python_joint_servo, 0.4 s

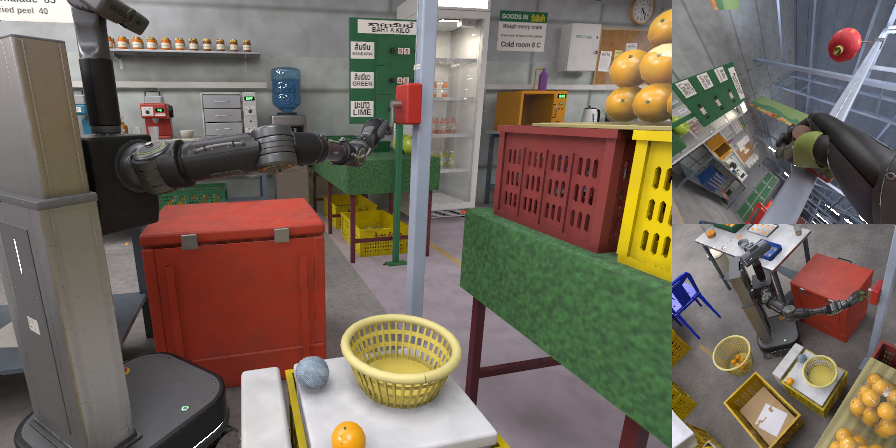R joints 113 61 56 67 -69 26 -12, 718 -375 903, 94 -9 -33, 34 9 94, 0, tips 19 53 110, 26 66 113, 8 65 116, -10 42 51, -26 43 54. Torso joints 494. Camera -470 -947 969, 82 51 -26, 53 -85 -1
arm.servo_j([1.970, 1.066, 0.971, 1.168, -1.212, 0.456, -0.214])
arm.gripper.move(0.000)
arm.move_thumb(0.019, 0.053, 0.110)
arm.move_index(0.026, 0.066, 0.113)
arm.move_middle(0.008, 0.065, 0.116)
arm.move_ring(-0.010, 0.042, 0.051)
arm.move_little(-0.026, 0.043, 0.054)
torso.move(0.494)

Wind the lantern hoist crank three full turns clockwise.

arm.servo_j([2.039, 1.154, 0.959, 1.343, -1.055, 0.440, -0.433])
arm.gripper.move(0.002)
arm.move_thumb(0.019, 0.050, 0.110)
arm.move_index(0.026, 0.068, 0.113)
arm.move_middle(0.008, 0.068, 0.116)
